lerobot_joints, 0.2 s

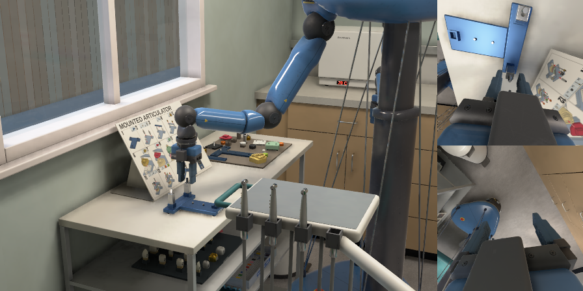R joints 45 -1 114 0 -114 -45, 319 -456 883, 0 0 -100, 0 -100 0, 94. L joints 80 28 74 0 -102 39, 172 728 880, 0 0 -100, 87 49 0, 34. Torso joints 711. Base. Camera -1419 1698 1563, 79 -55 -29, -57 -82 -1
{"right_j1.pos": 45.1, "right_j2.pos": -0.6, "right_j3.pos": 114.5, "right_j4.pos": 0.0, "right_j5.pos": -113.9, "right_j6.pos": -45.1, "right_grip.pos": 100, "left_j1.pos": 80.0, "left_j2.pos": 27.9, "left_j3.pos": 74.5, "left_j4.pos": 0.3, "left_j5.pos": -102.4, "left_j6.pos": 39.4, "left_grip.pos": 36, "t1.pos": 710.6, "forward.pos": 0.0, "left.pos": 0.0, "turn_left.pos": 0.0}

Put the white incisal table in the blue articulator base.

{"right_j1.pos": 45.1, "right_j2.pos": -0.5, "right_j3.pos": 114.3, "right_j4.pos": 0.0, "right_j5.pos": -113.8, "right_j6.pos": -45.1, "right_grip.pos": 100, "left_j1.pos": 78.2, "left_j2.pos": 26.8, "left_j3.pos": 81.8, "left_j4.pos": 0.3, "left_j5.pos": -108.5, "left_j6.pos": 38.7, "left_grip.pos": 36, "t1.pos": 710.5, "forward.pos": 0.0, "left.pos": 0.0, "turn_left.pos": 0.0}
